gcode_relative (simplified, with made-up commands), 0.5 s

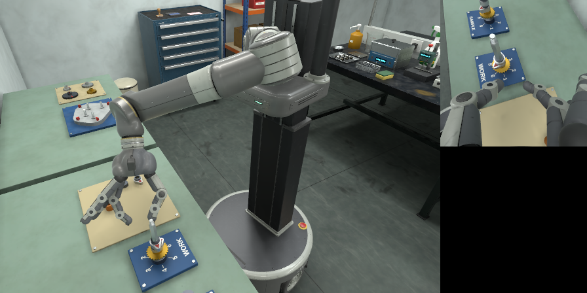R 658 133 956, 32 50 -81, 86 -51 2, 39, tips 0 -32 176, 30 125 157, 0 30 178, -30 122 159. Base. Camera 848 678 1551, -54 -62 -58, -75 66 -1

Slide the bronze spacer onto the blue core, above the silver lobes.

G91 G1 X8.3 Y-92.5 Z-14.1 A1.1 B-0.4 C-19.2 S39.3
